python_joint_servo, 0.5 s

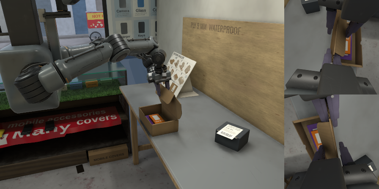R joints 109 -13 -125 45 -70 35 59, 633 24 183, 12 1 -99, 99 2 12, 44. L joints 93 35 -99 72 -46 33 49, 644 97 168, 11 -70 -70, -99 -2 -12, 7. Torso joints 391. Base. Camera 211 -1048 637, 25 89 -37, 96 -28 -3
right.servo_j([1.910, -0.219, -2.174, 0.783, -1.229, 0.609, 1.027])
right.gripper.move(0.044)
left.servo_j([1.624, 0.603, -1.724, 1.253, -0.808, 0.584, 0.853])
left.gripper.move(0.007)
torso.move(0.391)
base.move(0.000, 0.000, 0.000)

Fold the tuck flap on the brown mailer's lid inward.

right.servo_j([1.906, -0.224, -2.179, 0.775, -1.225, 0.605, 1.025])
right.gripper.move(0.000)
left.servo_j([1.622, 0.605, -1.722, 1.255, -0.806, 0.585, 0.855])
left.gripper.move(0.000)
